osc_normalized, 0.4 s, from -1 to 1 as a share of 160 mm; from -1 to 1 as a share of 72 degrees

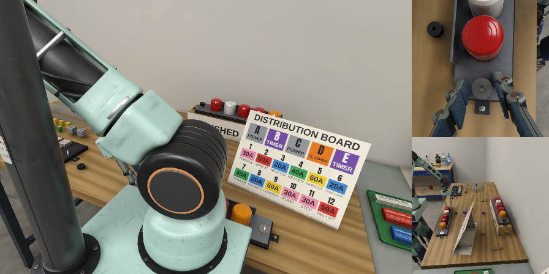R 276 268 44, 12 -38 -92, -96 -29 0, 38. Base. Camera -225 -112 558, 82 28 -49, 36 -93 8

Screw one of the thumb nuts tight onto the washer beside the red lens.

[0.002, 0.134, 0.151, 0.025, 0.014, 0.094, 0.44, 0.000, 0.000, 0.000]
